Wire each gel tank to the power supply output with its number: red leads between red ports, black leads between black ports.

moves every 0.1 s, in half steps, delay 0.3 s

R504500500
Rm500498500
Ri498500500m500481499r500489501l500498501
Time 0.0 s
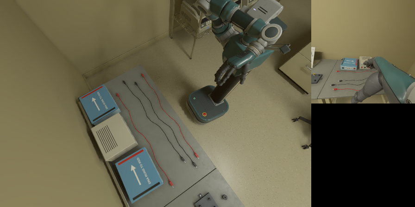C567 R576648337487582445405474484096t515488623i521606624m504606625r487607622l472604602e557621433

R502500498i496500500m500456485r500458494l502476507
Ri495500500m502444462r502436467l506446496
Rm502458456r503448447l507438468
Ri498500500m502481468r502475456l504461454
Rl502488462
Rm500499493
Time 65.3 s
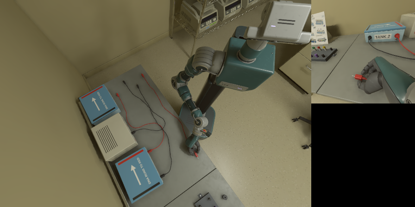C567 R551765268531569435410500457009t516530624i515565625m507543574r490540566l479539559e530733388

Rt499504500i500495500
Rt499502500i500499500
Rt500505498i501495498m500500499
R502498500t501510497i502490496m500500497r500501498l500500498
R502482500r500500497l501500497
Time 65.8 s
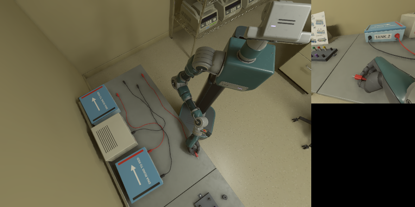C567 R551765268531569435410500457003t515533625i516560626m507543575r490540566l479539559e530733388

R498464502500502500500t500505498i501495498m500500497
R477458509500512500500m500500497r500500497l501501498e491496505
R453460521500524498500m500500497r500500497l500500498e498496514
R436472527500534498500m500500497l500500498e509498523
R428486530500538498500t501506499i501494499m500500497r500501497l500500498e517500524
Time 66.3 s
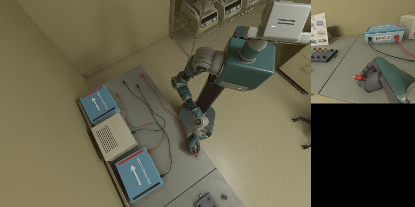C567 R551761268531569435410500457002t516534624i516558625m507544572r491540563l479539557e529733388

R426494532498538500500t501508498i501493498m500500497l500501498e520500522
R426496532498540500500t501509498i501491498m500500497r499501498l500501498e520500518
R426494530500540500500t501511497i501490496m500500497r499501498l500501498e521500510
R426494530500540498500t501512497i501488496e520502504
R424494530500540498500t501513496i502487495m500501498r500501498l500501498e518504500
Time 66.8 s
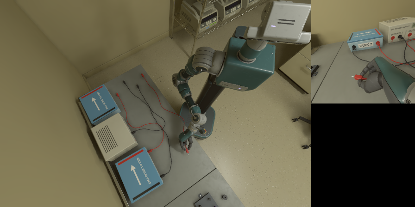C567 R533755275512569429401502485002t516534624i516558625m507544567r491541559l479540554e532732393

R424496530500540500500r500501499e517506494
R426496528500540500500e516506488
R426494528500540500500r500501499e512506483
R424494528500540498500t502511496i502489496m500500499e508506479
R424494528500540498500t501509497i501491497e507508475
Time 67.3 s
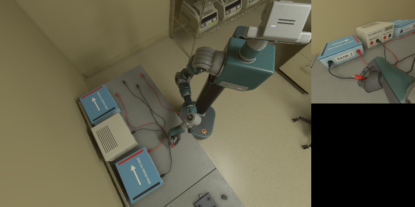C567 R511754283487569428402503521002t515534624i516558625m507545564r490542556l478542551e536733394

R424494528500540500500t501508498i501492498e503508470
R424494528500540500500t501509497i502491497e488506468
R424496528500540498500t501508498i501492497e480504465
R424494528500540498500t501506498i501493497e482504462
R425496526500540500500i501494498m500500501r500500501l500500501e487502456
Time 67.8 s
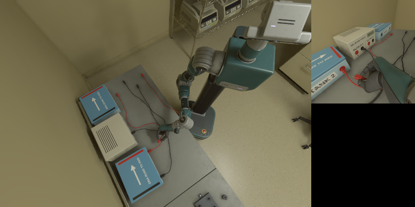C567 R490753291463569437416505555002t516534624i516558625m507545563r490543556l478542551e539734389

R427502524500536500500e487502456
R440518513500526500500t501505499i501495499m500500502l501499501e488500464
R459532503500516500500t500505499r500500501l501499501e491500475
R478524499500508500500t501506499i501493498
R490508499t500505498i500494498
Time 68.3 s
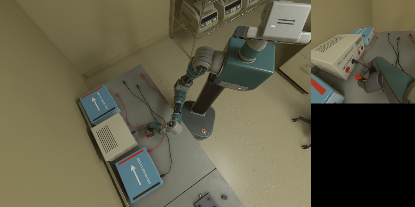C567 R468753299445569454441507580003t516534624i516559625m507545563r490543556l478542551e534735378

R498500498
hold
R502498500
Rt501506499
hold
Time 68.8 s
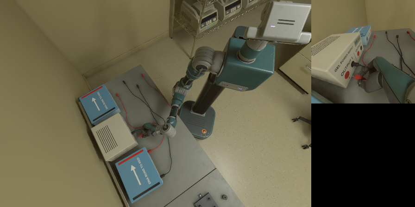C567 R462757299442569458447507585003t516533624i516558625m507545565r490542558l479541552e533735374

hold
hold
hold
R504498502
hold
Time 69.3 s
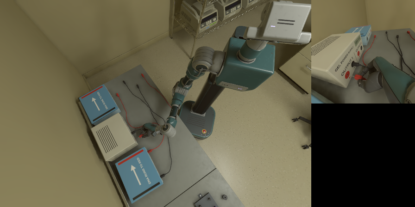C567 R462757299442570458447507585003t516533624i516558625m507545565r490542558l479541552e533735374

hold
hold
R491496493502498498500
R481494488503498494500
R481496488
R489498493
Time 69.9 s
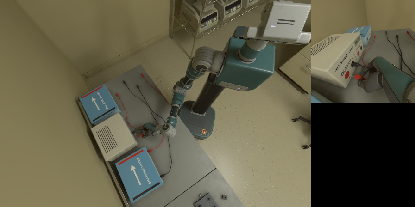C567 R462757299442570458447507584003t516533624i516558625m507545565r490542558l479541552e533735374

R492498497
R494498497
R498498498
R500498498
hold
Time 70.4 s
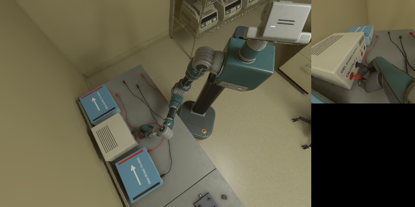C567 R457757297444572458447507584003t516533624i516558625m507545565r490542558l479541552e530735371

hold
R496498500487500492500t500507498i501493498
R492500501474498485500t501511497i502490497
R492500501466500480500t501513496i502488496m500500499r500500499l500501499e502500520
R492500499470500480500t502515495i502485494e500500514
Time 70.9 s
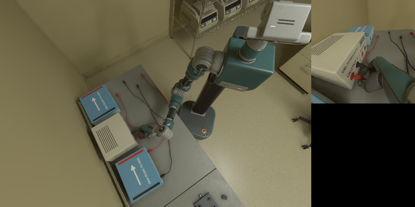C567 R457757296444572458447508584003t516533624i516558625m507545565r490542558l479541552e530734370

R493498495493500495500t503517494i503482493
R495498491517500512500t504519493i504480492m500500499r499501499
R499498488532500522500t504522491i504478490
R497496488533498524500t504524490i504475488
R497496488533498524500
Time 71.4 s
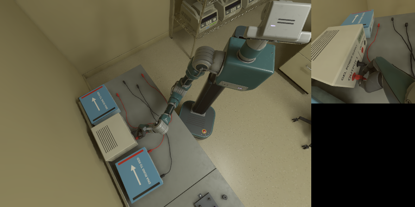C567 R455757296452569445448528581001t515535624i516558625m507545564r490542557l478542551e530735373

R497496488534500522500
R497498488534500522500t505523490
R495498487528498519500e480492478
R493498493505498507500e487496494
R490498497481500490500e497500510
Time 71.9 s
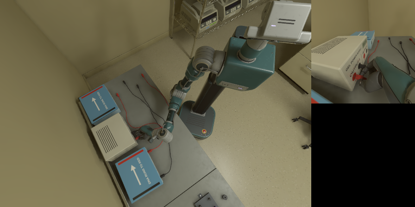C567 R455757295438572468447492584001t514536623i517558625m507545563r490543556l478542551e528734367

R490500499468500480500
R488500497466498480500
R491500495466498480500
R491500493464500480500t507523491i504476489
R491500493464500478500
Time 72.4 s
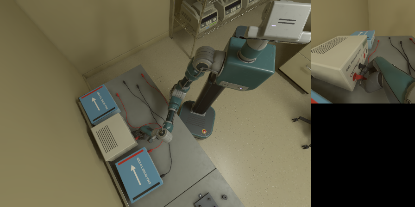C567 R455757295441572463446500584001t514535623i516558625m507545563r490543556l478542551e527734367

R494500495470500482500
R495498493492498497500
R495498491515498512500
R495498489517500512500
R495498491e487496492
